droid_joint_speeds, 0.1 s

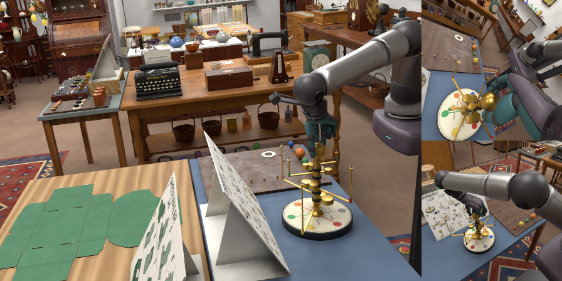R joints -61 53 -41 58 13 110 146, 459 294 238, 0 0 -100, -53 -85 0, 47, tips 14 14 124, 24 76 125, 6 76 126, -10 43 56, -22 41 51. Torso joints 668. Base. Camera 773 1422 736, -1 -93 -36, -99 5 -9

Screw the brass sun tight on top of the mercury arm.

[0.00, 0.00, 0.00, 0.00, 0.00, 0.00, 0.00, 0.37, 0.005, 0.016, 0.000, 0.000, 0.000, 0.000, 0.000, 0.000, 0.000, 0.000, -0.002, 0.027, 0.005, -0.001, 0.012, 0.000, 0.000, 0.000, 0.00]
